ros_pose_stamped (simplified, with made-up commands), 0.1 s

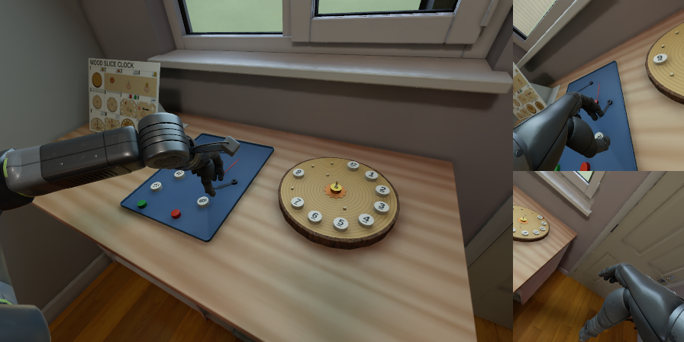R 299 -379 362, 1 0 -100, 100 0 1, 96, tips 15 -12 123, 21 106 124, 4 106 125, -13 107 122, -28 104 102. L 470 362 85, 1 0 -100, -92 -40 -1, 39, tips 15 -20 124, 24 -74 126, 6 -73 125, -10 -40 66, -21 -39 59. Base. Head 29 30. Camera 171 43 468, 64 41 -65, 47 -88 -9
right_pose: {position: {x: 0.2988, y: -0.3786, z: 0.3620}, orientation: {x: 0.708, y: 0.707, z: 0.003, w: 0.001}}
right_gripper: {position: 0.0960}
right_thumb: {thumb_x: 0.0149, thumb_y: -0.0121, thumb_z: 0.1231}
right_index: {index_x: 0.0211, index_y: 0.1057, index_z: 0.1242}
right_middle: {middle_x: 0.0039, middle_y: 0.1063, middle_z: 0.1253}
right_ring: {ring_x: -0.0125, ring_y: 0.1067, ring_z: 0.1216}
right_little: {little_x: -0.0282, little_y: 0.1044, little_z: 0.1022}
left_pose: {position: {x: 0.4700, y: 0.3625, z: 0.0848}, orientation: {x: -0.835, y: 0.550, z: -0.005, w: 0.001}}
left_gripper: {position: 0.0385}
left_thumb: {thumb_x: 0.0152, thumb_y: -0.0198, thumb_z: 0.1241}
left_index: {index_x: 0.0235, index_y: -0.0735, index_z: 0.1256}
left_middle: {middle_x: 0.0065, middle_y: -0.0732, middle_z: 0.1253}
left_ring: {ring_x: -0.0097, ring_y: -0.0402, ring_z: 0.0658}
left_little: {little_x: -0.0209, little_y: -0.0387, little_z: 0.0592}
base: {forward: 0.0000, left: 0.0000, turn_left: 0.000}
head: {pan: 0.501, tilt: 0.531}

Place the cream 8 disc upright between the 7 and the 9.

right_pose: {position: {x: 0.2987, y: -0.3784, z: 0.3621}, orientation: {x: 0.708, y: 0.707, z: 0.003, w: 0.001}}
left_pose: {position: {x: 0.4586, y: 0.4007, z: 0.0631}, orientation: {x: -0.909, y: 0.416, z: 0.002, w: 0.000}}
left_gripper: {position: 0.0390}
left_thumb: {thumb_x: 0.0149, thumb_y: -0.0194, thumb_z: 0.1241}
left_index: {index_x: 0.0235, index_y: -0.0739, index_z: 0.1254}
left_middle: {middle_x: 0.0065, middle_y: -0.0735, middle_z: 0.1252}
left_ring: {ring_x: -0.0095, ring_y: -0.0403, ring_z: 0.0657}
left_little: {little_x: -0.0214, little_y: -0.0385, little_z: 0.0595}
head: {pan: 0.499, tilt: 0.531}
